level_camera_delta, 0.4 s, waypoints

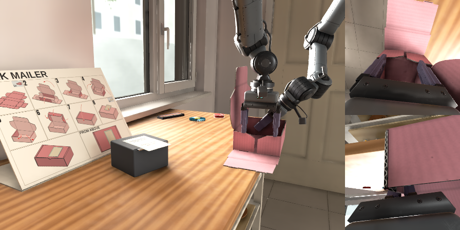R 341 254 1035, -59 74 32, -43 5 -90, 13. L 274 216 826, 1 100 -1, -89 1 47, 84. Base. Camera 1034, 0 20 98, 100 0 0

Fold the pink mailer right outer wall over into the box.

R500513500502501499498 L499509499499500499501
